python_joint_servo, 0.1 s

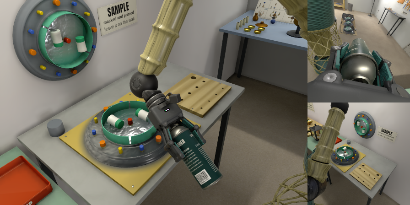R joints 134 10 19 113 33 -65 39, 540 15 184, -60 64 -49, 75 65 -7, 64. Torso joints 631. Base. Camera 577 495 691, 9 -80 -59, -100 -9 -3
arm.servo_j([2.341, 0.178, 0.324, 1.965, 0.568, -1.138, 0.686])
arm.gripper.move(0.064)
torso.move(0.631)
base.move(0.000, 0.000, 0.000)

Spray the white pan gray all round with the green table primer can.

arm.servo_j([2.319, 0.146, 0.341, 1.909, 0.591, -1.156, 0.734])
arm.gripper.move(0.055)
